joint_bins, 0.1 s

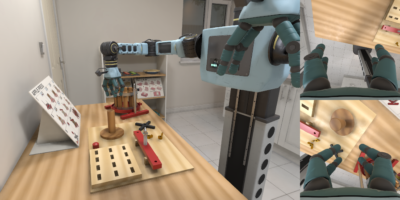R joints 70 79 -70 102 -90 92 -87, 434 -402 978, -3 5 -100, 33 -94 -5, 41, tips 18 -29 131, 19 29 131, -19 29 131, -19 -29 131. L joints 124 66 -98 108 -69 108 -45, 410 291 1167, 0 0 -100, 0 -100 0, 112, tips 19 66 131, 19 -66 131, -19 -66 131, -19 66 131. Torso joints 721. Base. Camera 744 470 1212, -49 -82 -28, -86 51 0

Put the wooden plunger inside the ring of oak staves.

132 118 119 124 123 123 128 94 128 128 128 128 128 128 128 128 128 128 128 128 128 128 128 128 128 128 128 255 128 128 128 128 128 128 128 128 128 128 128 128 128 128 128 128
